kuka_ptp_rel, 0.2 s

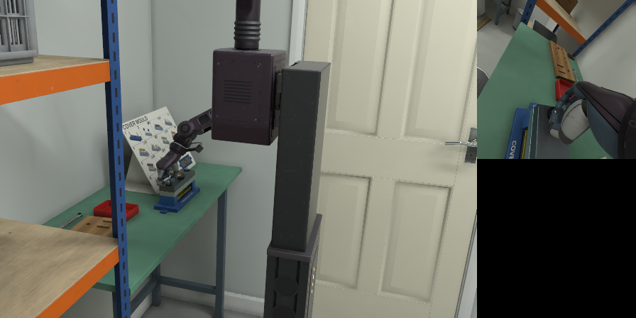R joints 26 69 -59 93 101 -36 -60, 393 -286 93, -1 -1 -100, 50 86 -1, 2, tips 15 29 89, 15 51 91, 5 36 55, -8 33 51, -18 33 45. Torso joints 811. Base. Camera -247 1107 663, 25 -92 -30, -96 -28 4

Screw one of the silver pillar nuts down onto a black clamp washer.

PTP_REL {A1 -1.46, A2 2.49, A3 -2.58, A4 5.78, A5 -19.30, A6 10.11, A7 30.60}
GRIP(0.0)
SET_ring({ring_x 0.1, ring_y -0.1, ring_z -1.2})
